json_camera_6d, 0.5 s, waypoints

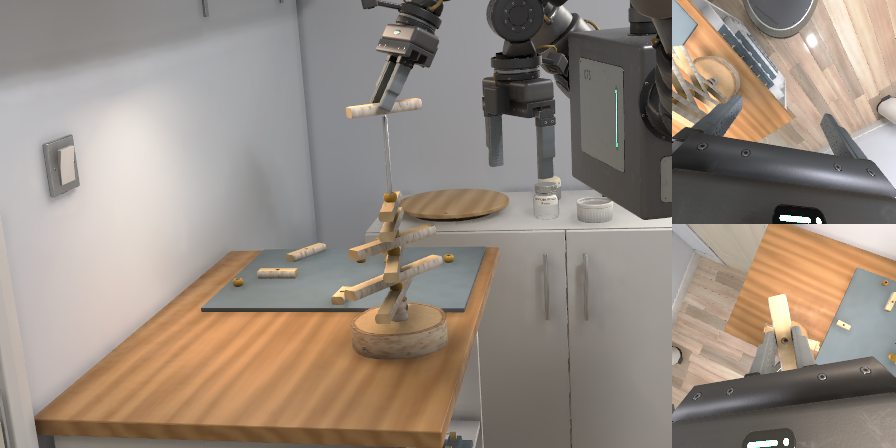R 73 -193 1614, -40 91 6, -37 -22 90, 24. L 261 -86 1455, 8 97 25, 42 19 -89, 110. Base. Camera 611, -8 -97 -24
{"right": {"position": [0.073, -0.193, 1.614], "rotation": [-0.840, -0.341, -0.423, -0.366, -0.219, 0.904], "gripper": 0.024}, "left": {"position": [0.261, -0.086, 1.455], "rotation": [0.904, -0.173, 0.392, 0.421, 0.191, -0.887], "gripper": 0.110}, "base": [0.000, 0.000, 0.000]}

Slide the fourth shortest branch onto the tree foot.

{"right": {"position": [0.078, -0.135, 1.628], "rotation": [-0.847, -0.347, -0.402, -0.352, -0.200, 0.914], "gripper": 0.000}, "left": {"position": [0.261, -0.086, 1.456], "rotation": [0.904, -0.173, 0.392, 0.421, 0.191, -0.887], "gripper": 0.110}, "base": [0.000, 0.000, 0.001]}
